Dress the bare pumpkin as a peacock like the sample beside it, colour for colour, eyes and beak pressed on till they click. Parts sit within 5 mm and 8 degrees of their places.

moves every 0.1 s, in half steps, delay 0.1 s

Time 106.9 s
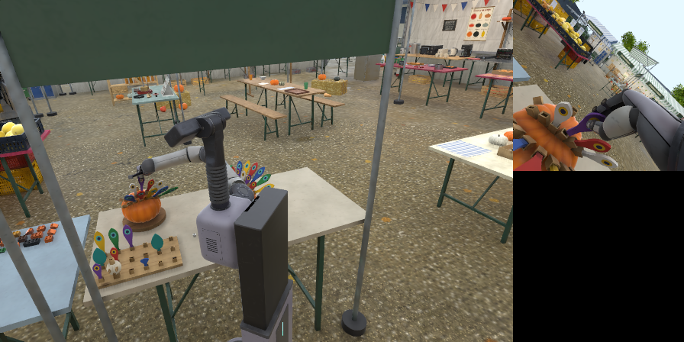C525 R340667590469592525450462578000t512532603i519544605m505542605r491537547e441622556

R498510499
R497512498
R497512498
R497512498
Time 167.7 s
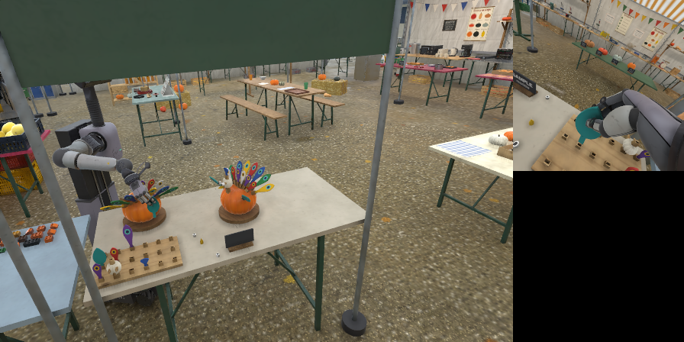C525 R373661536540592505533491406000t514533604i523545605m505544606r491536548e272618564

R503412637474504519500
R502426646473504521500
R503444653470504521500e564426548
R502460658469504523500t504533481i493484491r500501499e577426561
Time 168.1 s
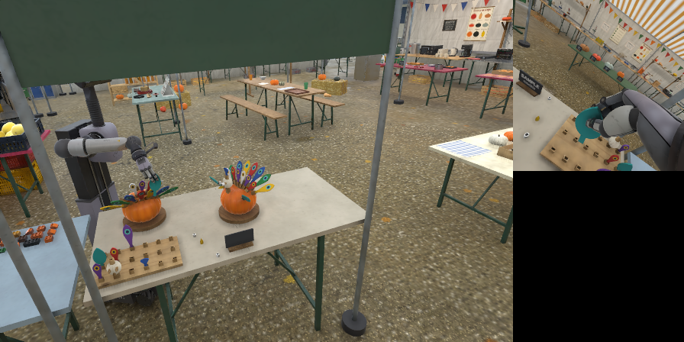C525 R373646559529595490532480407000t514533604i523545605m505544606r491536547e280605570

R503480660469504523500e589432576
R503498663469504523500e597438590
R503518660471504524500e605454604
R503534660471504524500e604460623
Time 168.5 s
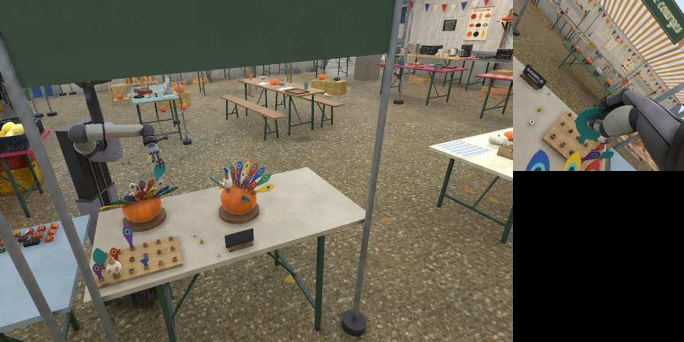C525 R373643586516594471533467411000t514533604i520545605m505544606r491537547e296594584

R501550655472504522500e601462651
R501560652472504522500e590466680
R501570645471504520500e578486694
R501578640472504518500e568514695
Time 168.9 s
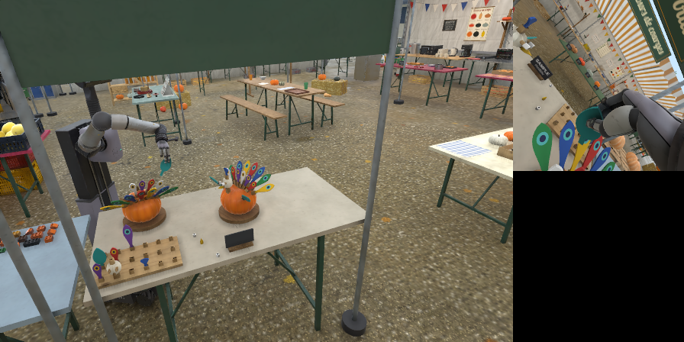C525 R373650609503590457535458416000t514533604i520545605m505544606r491537547e309589604

R495590632474504519500e560550671
R487598617475502517500e554576639
R472600586478502517500e542582598
R461594551483502513500e531572563
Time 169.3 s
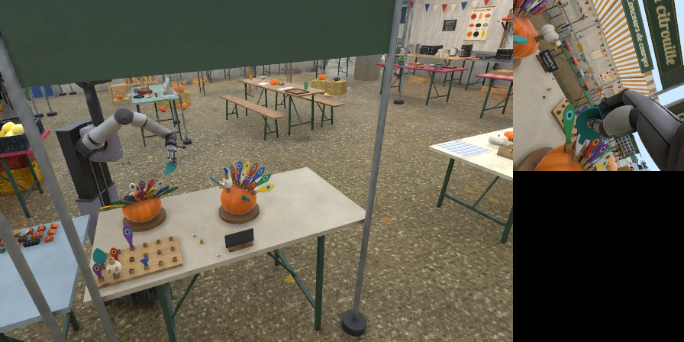C525 R373665631492581442539449423000t514533604i520545605m505544606r491537547e321596635

R454578513489502510500e520550529
R454562487494500506500e511528505
R460542477496500502500e506512494
R470526476e505504489
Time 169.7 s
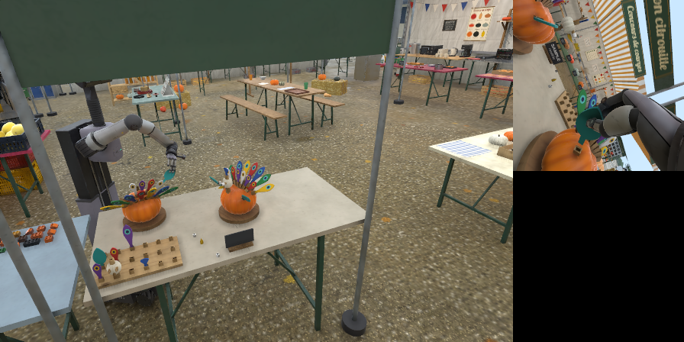C525 R366680636487575436541445427000t514533604i520545605m505544606r491537547e325606642

R480514483
R488508490
R493504496
R497502498
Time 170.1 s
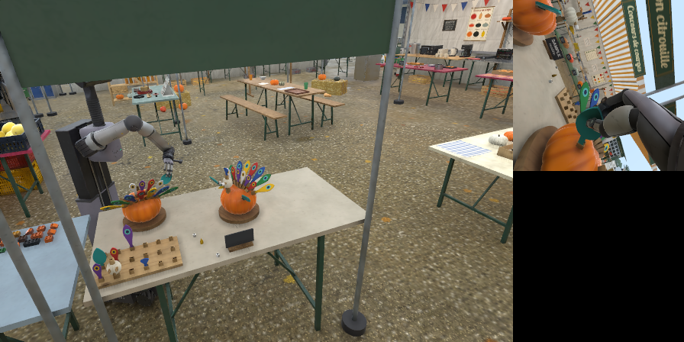C525 R361684632486575435541445428000t514533604i520545605m505544606r491537547e326606641

hold
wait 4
R498498499
hold
hold
